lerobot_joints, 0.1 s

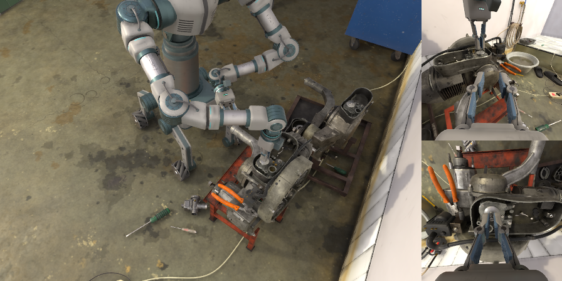R joints 92 13 -82 70 -110 86 -141, 625 -39 558, 0 0 -100, -28 96 0, 8. L joints 65 21 -116 117 -48 -92 100, 422 -25 555, 94 -31 -17, -31 -95 -1, 30. Torso joints 101. Base. Camera 1030 -596 1575, -47 35 -81, 60 80 0
{"right_j1.pos": 91.7, "right_j2.pos": 13.5, "right_j3.pos": -82.0, "right_j4.pos": 69.7, "right_j5.pos": -109.5, "right_j6.pos": 86.1, "right_j7.pos": -140.5, "right_grip.pos": 8, "left_j1.pos": 65.5, "left_j2.pos": 21.5, "left_j3.pos": -115.7, "left_j4.pos": 117.2, "left_j5.pos": -48.4, "left_j6.pos": -92.2, "left_j7.pos": 100.1, "left_grip.pos": 31, "t1.pos": 101.1, "forward.pos": 0.0, "left.pos": 0.0, "turn_left.pos": 0.0}

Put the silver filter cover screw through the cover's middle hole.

{"right_j1.pos": 91.4, "right_j2.pos": 13.2, "right_j3.pos": -82.2, "right_j4.pos": 69.1, "right_j5.pos": -109.7, "right_j6.pos": 85.7, "right_j7.pos": -140.8, "right_grip.pos": 6, "left_j1.pos": 65.5, "left_j2.pos": 21.5, "left_j3.pos": -115.7, "left_j4.pos": 117.2, "left_j5.pos": -48.5, "left_j6.pos": -92.2, "left_j7.pos": 100.2, "left_grip.pos": 31, "t1.pos": 101.1, "forward.pos": 0.0, "left.pos": -0.1, "turn_left.pos": 0.0}
